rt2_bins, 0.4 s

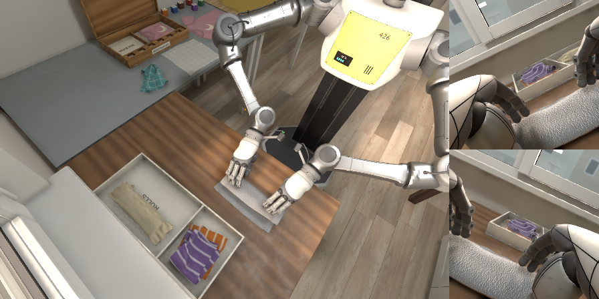R 724 -73 43, 34 23 -91, 94 0 34, 57, tips 13 14 134, 25 87 135, 6 88 135, -12 88 131. L 724 56 43, 34 -22 -92, -94 0 -35, 57, tips 13 -14 134, 25 -88 136, 6 -87 135, -12 -88 132. Base. Camera 1078 76 774, -46 -32 -83, -64 77 6

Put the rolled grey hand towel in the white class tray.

0 129 128 119 129 144 128 141 129 135 128 128 124 129 128 126 128 128 123 128 129 128 120 128 145 128 141 129 121 127 128 131 127 128 130 128 128 133 128 128 128 128
